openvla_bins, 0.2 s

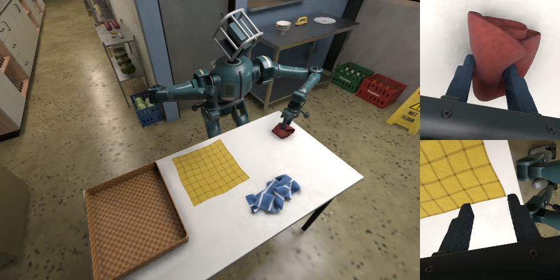R 10 -80 1095, 3 68 74, -37 -68 64, 42. L 464 -82 1235, -11 75 66, -83 29 -47, 36. Base. Camera 1700, -4 -69 -72

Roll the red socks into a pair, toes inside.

128 128 128 128 128 128 98 124 113 109 140 143 117 82 128 128 128
